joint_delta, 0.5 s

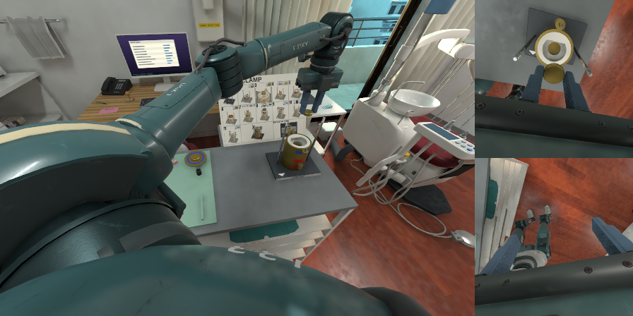R joints -14 134 42 94 -45 104 -148, 373 -303 476, 0 0 -100, 0 -100 0, 110. L joints 95 23 -82 48 -92 101 77, 617 220 263, 0 -1 -100, 78 -63 1, 31. Torso joints 490. Base. Head 42 45. Camera 90 55 541, 53 47 -71, 67 -74 0

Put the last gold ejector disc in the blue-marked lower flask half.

L461507493517490461507496 B500500500
